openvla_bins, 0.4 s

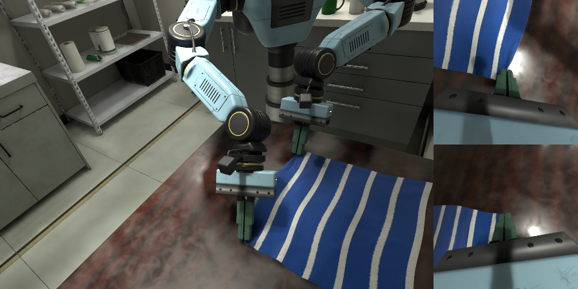R 54 171 536, -4 100 -2, -96 -3 29, 1. L 205 11 694, -8 94 33, -82 -25 52, 2. Camera 493, -15 -76 -63

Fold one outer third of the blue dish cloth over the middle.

107 111 141 138 138 133 1 110 112 141 124 129 133 2
